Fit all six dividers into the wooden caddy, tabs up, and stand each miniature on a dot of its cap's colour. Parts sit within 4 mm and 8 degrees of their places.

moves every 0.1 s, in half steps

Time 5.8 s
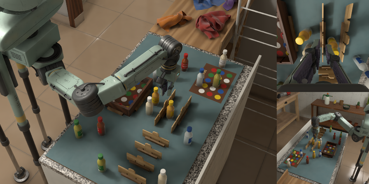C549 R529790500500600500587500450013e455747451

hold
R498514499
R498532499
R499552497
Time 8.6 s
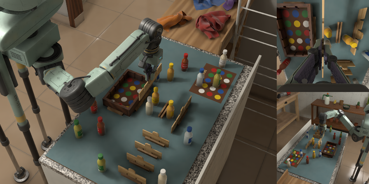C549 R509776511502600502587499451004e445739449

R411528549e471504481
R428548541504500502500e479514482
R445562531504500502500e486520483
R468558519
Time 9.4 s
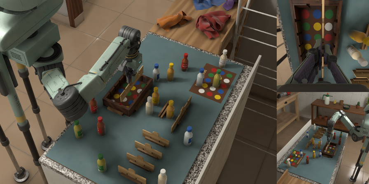C549 R492791521502600504587500451004e440743444

R500502500
hold
hold
R499508497
R497516497
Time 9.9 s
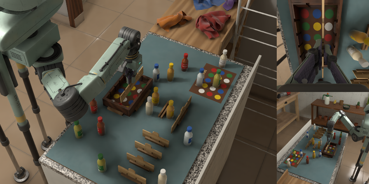C549 R492793521502600504587500451004e440744444

R495520496
R497520497501502498500
R499520497
R498520499499500502500e499502497
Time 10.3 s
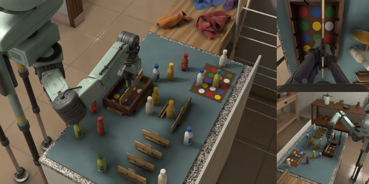C549 R491797520503600505587500450004e440746443

R500522500497500503500
R503524503494500504500
R503528503494500504500
R501528503495500502500
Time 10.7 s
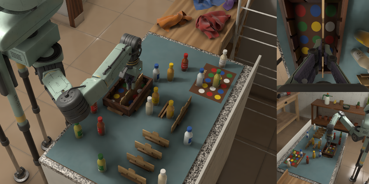C549 R491803521500600501587501450004e442746444

R499522502
R500512500
R500506500
hold
hold
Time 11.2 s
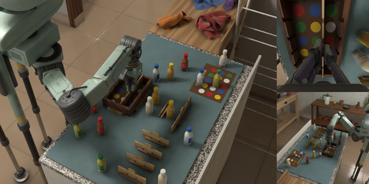C549 R491805521500600500587500450004e443747444

R500502500500500500514
hold
hold
hold
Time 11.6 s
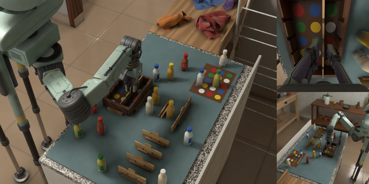C549 R491806521500600500587500450020e443747444

hold
hold
R500488500
R500470500e494484504
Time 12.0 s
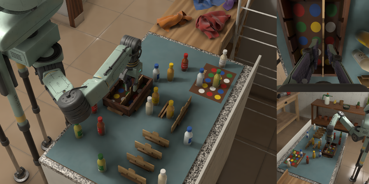C549 R491805521500600500587500450020e443747444

R503452499e493476506
R506436496e494474508
R523432488e498476510
R548436475e506484511
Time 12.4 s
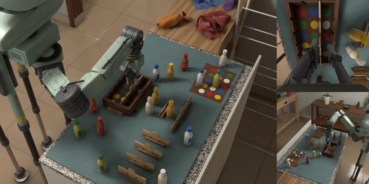C549 R495791519500600500587500450020e442742446

R571454461e517494512
R585480454e524504510
R591498450e528510512
R594502449e533512514
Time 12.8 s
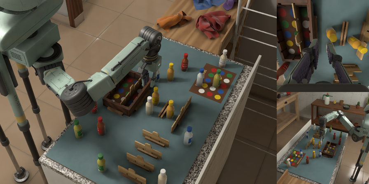C549 R510786510499600501587501450020e447742448

R594502449e536512518
R596502448e539512521
R594502449e540512524
R591502450e543510527
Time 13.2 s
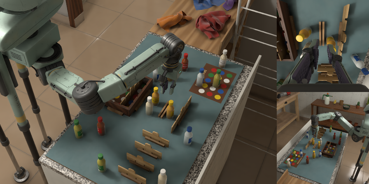C549 R530786499499600501587501450020e455745453

R585506454e542510529
R574512460e536512527
R549516473e525512517
R529516484e514510508
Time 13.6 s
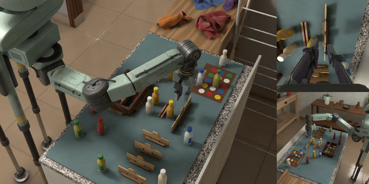C549 R545788491499600501587501450020e463747458

R514514493
R505508498
hold
hold
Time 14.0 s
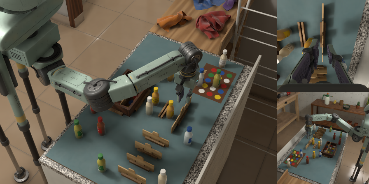C549 R546790490500600500587500450020e464748458

R498516499
R498534499
R499554497
R498562499e497528486
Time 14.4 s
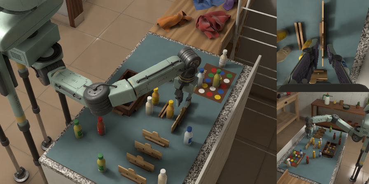C549 R546798490500600500587500450020e463752456

R498558499e495524487
R500546500e499518493
R500532500
R500520500500500500480
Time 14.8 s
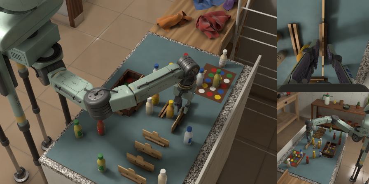C549 R546806490500600500587500450020e463756455

R500510500
hold
hold
hold
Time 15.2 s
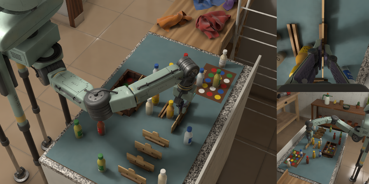C549 R546808490500600500587500450004e463757454

hold
R500480500
R500458500
R500432500e502468512
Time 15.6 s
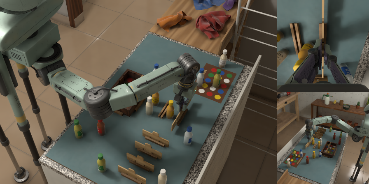C549 R546802490500600500587500450004e463755455

R500416500e501456518
R500408500e502454520
R497406503e501456522
R483426510e493464512
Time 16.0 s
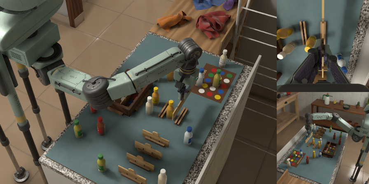C549 R545783490500600500587500450004e463746459

R463452521e480474496
R436478533502500501500e463484475
R415492546e452490464
R404500552504500500500e449492463
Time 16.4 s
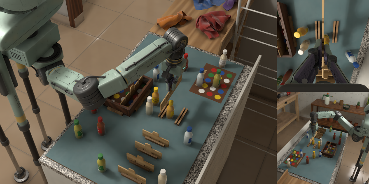C549 R531778498501600500587499450004e456741455

R403502554e451492468
R401502553e455492474
R403500554504500502500e459492478
R403500554e462492482
